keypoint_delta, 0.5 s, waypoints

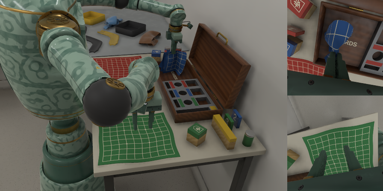R 6 584 683, 0 100 0, -99 0 -17, 41. L 169 597 1312, -1 100 7, 18 7 -98, 3. Base. Camera 1537, 1 56 83, 100 -1 0

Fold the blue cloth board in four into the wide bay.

R500500500 L509533456494500529495496520
